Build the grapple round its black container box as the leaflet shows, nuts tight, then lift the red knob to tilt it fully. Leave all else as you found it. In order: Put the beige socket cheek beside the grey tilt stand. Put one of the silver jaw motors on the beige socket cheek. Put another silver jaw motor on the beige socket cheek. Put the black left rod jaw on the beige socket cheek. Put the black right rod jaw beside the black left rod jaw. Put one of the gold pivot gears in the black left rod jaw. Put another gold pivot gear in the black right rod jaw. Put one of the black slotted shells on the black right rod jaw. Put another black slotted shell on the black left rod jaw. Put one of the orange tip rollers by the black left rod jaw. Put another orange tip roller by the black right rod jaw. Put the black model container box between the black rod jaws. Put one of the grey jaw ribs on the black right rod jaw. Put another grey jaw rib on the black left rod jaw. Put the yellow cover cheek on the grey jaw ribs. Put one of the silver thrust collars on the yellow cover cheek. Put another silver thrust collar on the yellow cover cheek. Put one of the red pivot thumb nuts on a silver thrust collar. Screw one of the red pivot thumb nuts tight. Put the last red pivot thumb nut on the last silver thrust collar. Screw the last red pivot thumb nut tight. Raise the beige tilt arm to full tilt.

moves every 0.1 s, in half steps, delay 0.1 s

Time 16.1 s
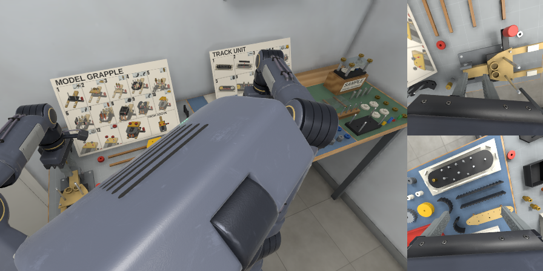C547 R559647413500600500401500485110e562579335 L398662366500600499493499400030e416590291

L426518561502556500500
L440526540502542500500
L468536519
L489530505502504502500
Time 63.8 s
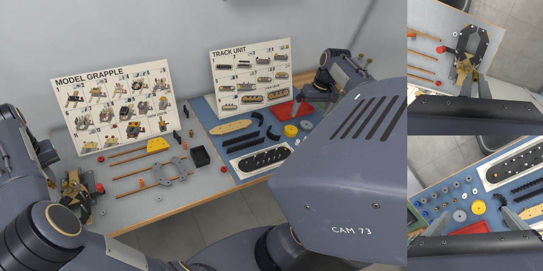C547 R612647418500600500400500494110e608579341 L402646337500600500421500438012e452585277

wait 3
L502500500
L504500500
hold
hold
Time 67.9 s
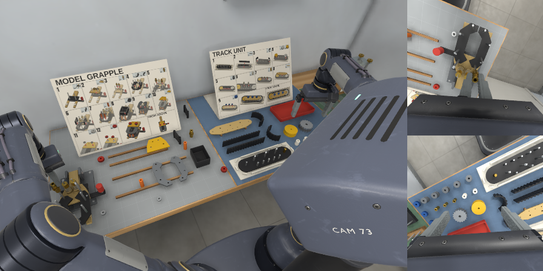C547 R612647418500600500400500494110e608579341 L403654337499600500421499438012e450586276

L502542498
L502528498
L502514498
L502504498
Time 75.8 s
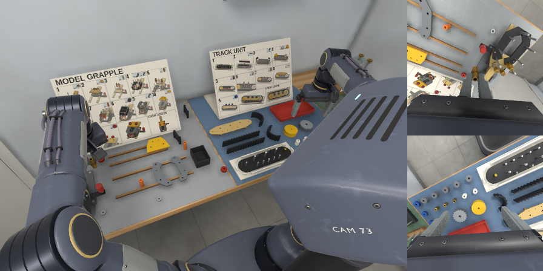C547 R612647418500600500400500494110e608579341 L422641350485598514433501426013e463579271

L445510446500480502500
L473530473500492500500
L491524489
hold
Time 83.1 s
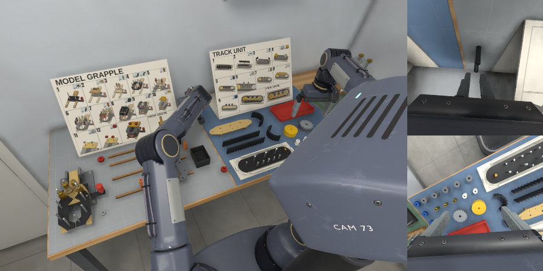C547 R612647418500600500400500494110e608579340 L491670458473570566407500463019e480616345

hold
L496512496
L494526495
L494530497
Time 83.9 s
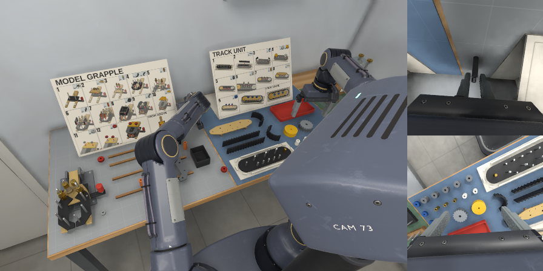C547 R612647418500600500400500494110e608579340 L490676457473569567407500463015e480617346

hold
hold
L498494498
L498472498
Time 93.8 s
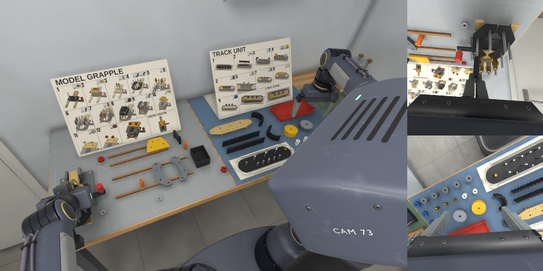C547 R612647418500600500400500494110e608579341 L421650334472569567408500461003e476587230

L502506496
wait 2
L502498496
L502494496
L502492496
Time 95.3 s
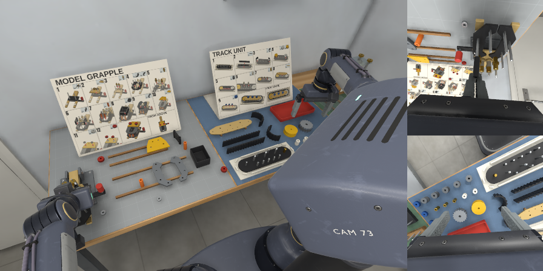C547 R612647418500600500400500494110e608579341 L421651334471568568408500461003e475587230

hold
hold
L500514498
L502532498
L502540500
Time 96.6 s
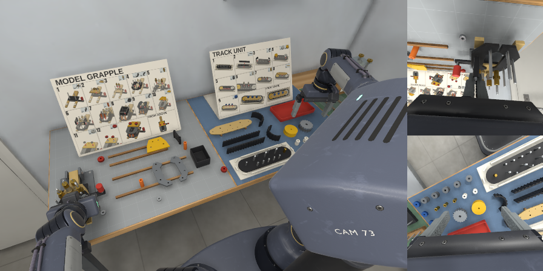C547 R612647418500600500400500494110e608579341 L421662334471568568408500461003e472585234

hold
L500498498
hold
L500498498
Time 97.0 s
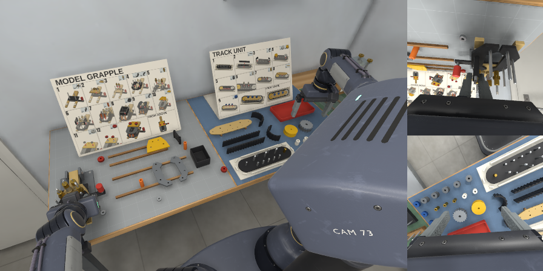C547 R612647418500600500400500494110e608579341 L421662334471568567408500461013e472585234

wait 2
L500472498
L504446502498500500505
L520442522494498497500
L537450548488496495500
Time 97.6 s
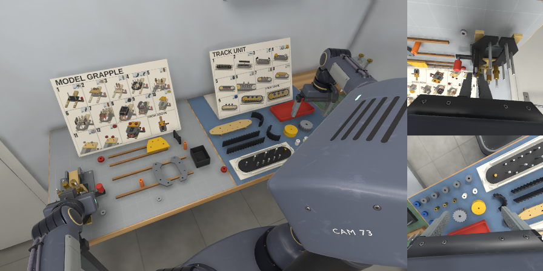C547 R612647418500600500400500494110e608579341 L421654335471569567408500461013e476584234

L557480572481494492500
L570510587477494490500
L573522594475494487500
L577522596475494487500
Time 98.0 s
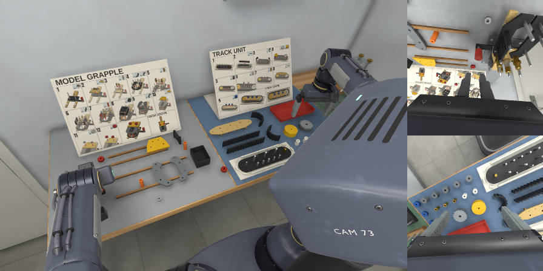C547 R612647418500600500400500494110e608579341 L434652351474580554410499457018e473578254

L575520592477492488500
L577520594477492486500
L575520592477494486500e499504631
L577520594477494486500
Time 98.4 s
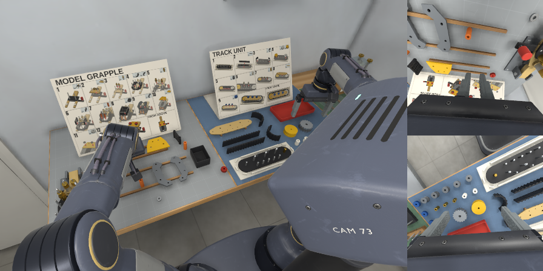C547 R612647418500600500400500494110e608579341 L451657373480591536412500452018e469577282

L575520590477494488500
L575520592477494486500
L577520594478492484500
L575518592480492484500
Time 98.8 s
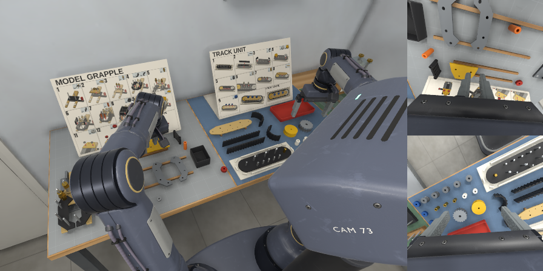C547 R612647418500600500400500494110e608579340 L468662394489598518415500447018e473585311

L568518583479494486500
L563518577479494486500
L547526557487496489500
L527540533
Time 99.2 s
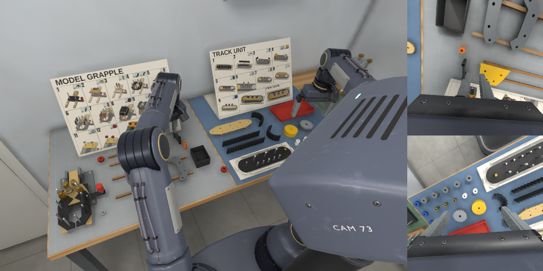C547 R612647418500600500400500494110e608579340 L483666412499600501418500443018e480602335

L507530513
L500512502
hold
hold
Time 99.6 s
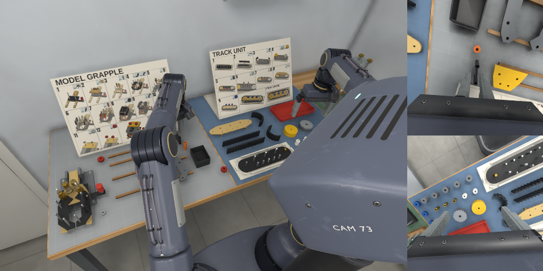C547 R612647418500600500400500494110e608579340 L485672415500600500418500443018e481604337

L498498498500500500500
hold
L498502498
L496514498
L496526498500498500500
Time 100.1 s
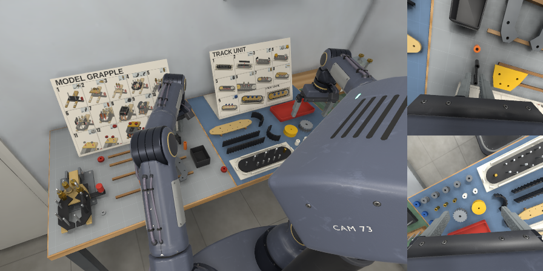C547 R612647418500600500400500494110e608579340 L485672415500600500418500443018e481604337

L496528498
L498522498500500500482
hold
hold
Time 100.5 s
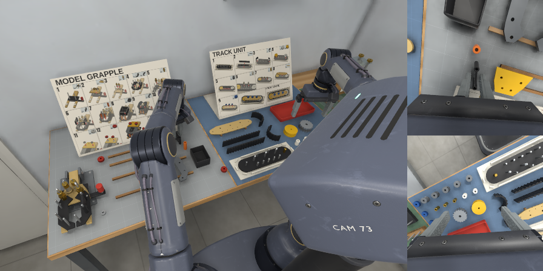C547 R612647418500600500400500494110e608579340 L484678415500600499418500442018e480605338

hold
hold
hold
L498492496
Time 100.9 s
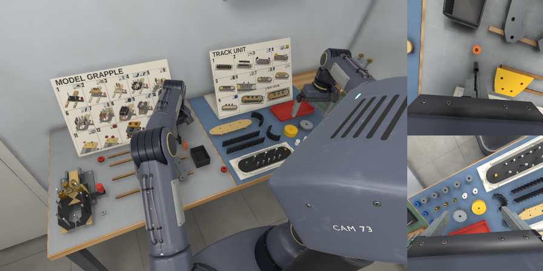C547 R612647418500600500400500494110e608579340 L484678415500600500418500442003e480605338

L495470491
L482450476
L455446447502502500500
L433454423500506500500
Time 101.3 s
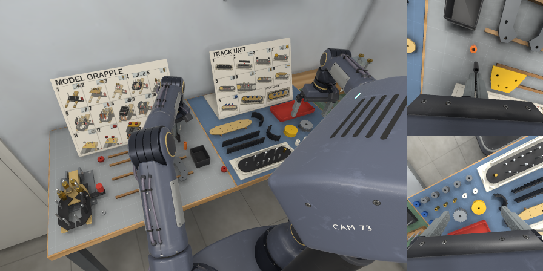C547 R612647419500600500400500494110e608579340 L482671412500600500418500443003e477599331

L423458410500506500500
L421462408498506500500
L419464407498506500500
L421464410498506500500
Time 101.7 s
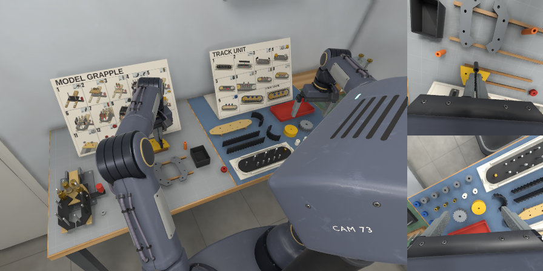C547 R612647418500600500400500494110e608579340 L465662392500600500416500447003e468588313

L419464407500506500500
L419462405500506500500
L419462405498506500500
L421464408498506500500
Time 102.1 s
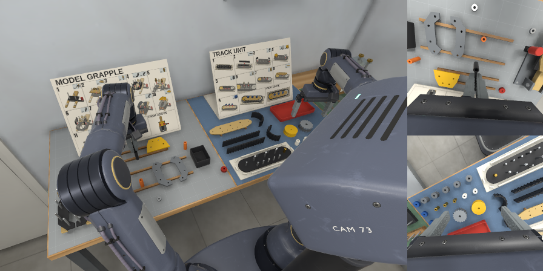C547 R612647418500600500400500494110e608579341 L445653370500600501413500451003e464582294

L421464408500506500500
L421464408500506502500
L421464408498506502500
L423464410498506500500
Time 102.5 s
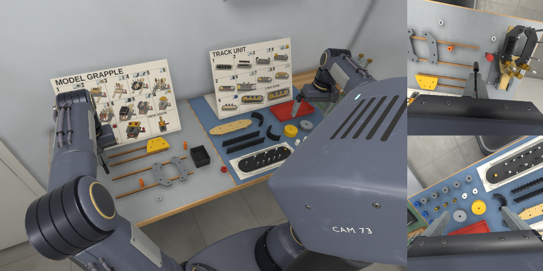C547 R612647418500600500400500494110e608579341 L427645350500600500411500455003e463579280

L421462408500506500500
L423468410500506500500
L430484419500504500500
L440502432500504502500
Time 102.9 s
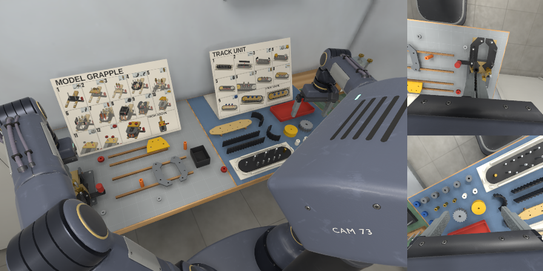C547 R612647418500600500400500494110e608579341 L410639330501600501409501459003e463579273

L466528460
L487546485
L498550496
L502542498500500500500
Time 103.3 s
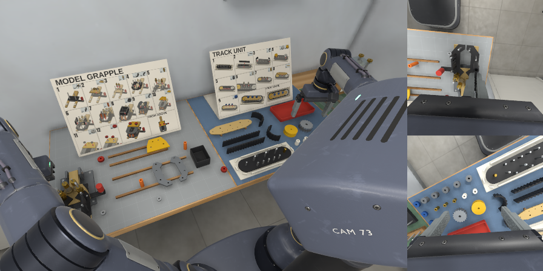C547 R612647418500600500400500494110e608579341 L405646325500600500408500460003e463579272

L502520498
L502504498
hold
hold
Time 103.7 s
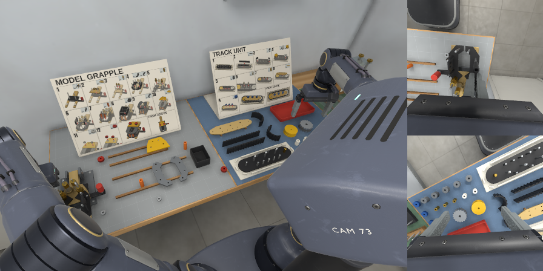C547 R612647418500600500400500494110e608579341 L406651325500600500408500460003e463579272

L500500500
hold
L500502500
L500504500
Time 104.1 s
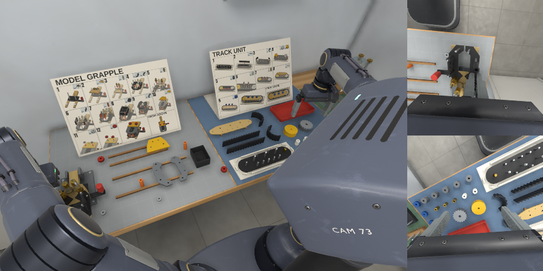C547 R612647418500600500400500494110e608579341 L406651325500600500408500460003e462579273

L500508500
L500510500
L502508498
hold
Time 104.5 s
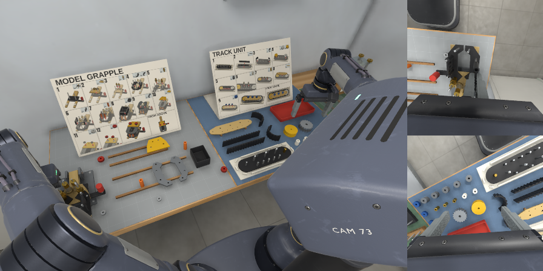C547 R612647418500600500400500494110e608579341 L406653326500600500408500460003e462579273

hold
hold
L500514498
L500532498
L500540498
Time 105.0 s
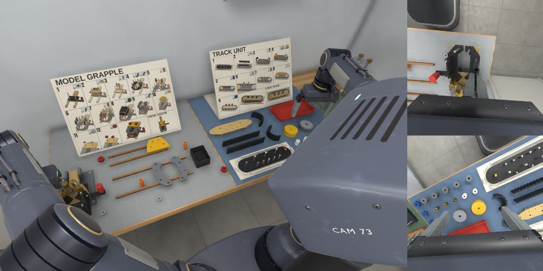C547 R612647418500600500400500494110e608579341 L406656326500600500408500460003e462580274

L500540498
L500532498
L500520498
L500510498
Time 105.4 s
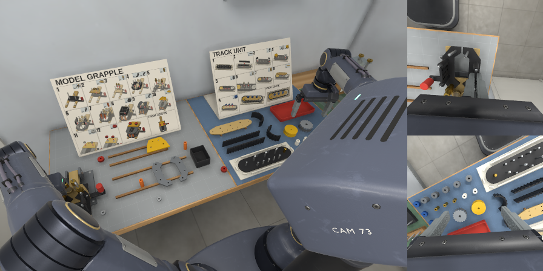C547 R612647418500600500400500494110e608579341 L405664325500600500408500460003e460580275

hold
hold
L500502498500500500510
hold
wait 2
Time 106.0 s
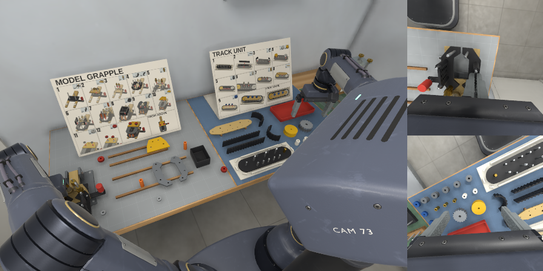C547 R612647418500600500400500494110e608579341 L405664325500600500408500460004e460580275

hold
hold
L502486498
L502464498
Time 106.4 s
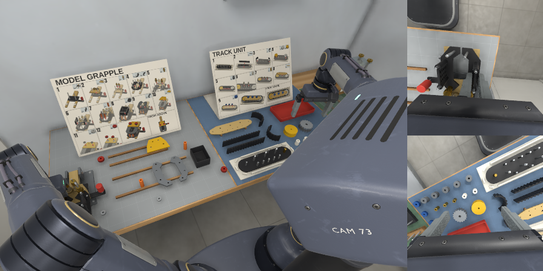C547 R612647418500600500400500494110e608579341 L405664325500600500408500460013e460580275

L508444503500500500515
L523434512
L546442527
L572468545
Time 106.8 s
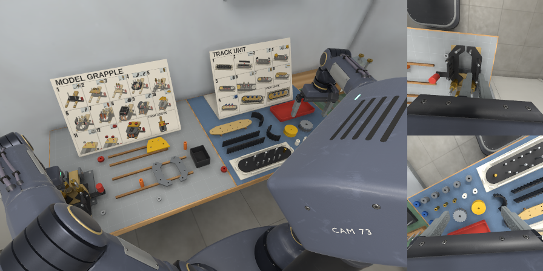C547 R612647418500600500400500494110e608579341 L409652328500600500408500460015e463579272

L589492555
L595506558
L591518555
L591532557
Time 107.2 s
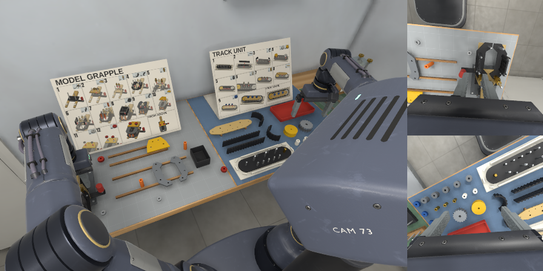C547 R612647418500600500400500494110e608579341 L428651340500600500408499460028e465578273

L589540555
L587544553
L583546551
L580548548
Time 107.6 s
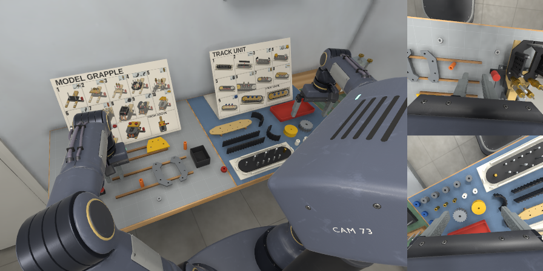C547 R612647418500600500400500494110e608579341 L449662354500600500408499460028e465579281

L561546536
L534544520
L512532505
L502514498
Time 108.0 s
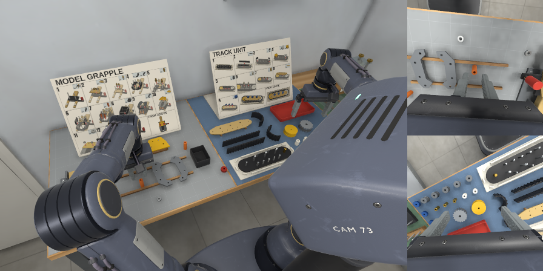C547 R612647418500600500400500494110e608579341 L458670359500600500408500460028e465580288

hold
hold
hold
hold
L498512498
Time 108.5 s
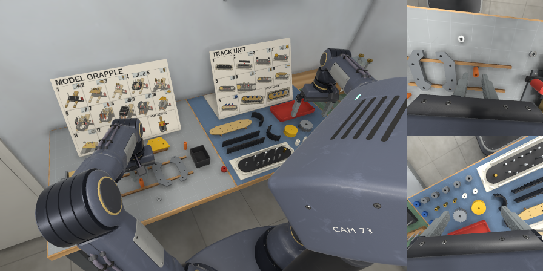C547 R612647418500600500400500494110e608579341 L458671359500600500408500460028e465580288

L498526498
L498530498
L498524498500500500472
L500512498
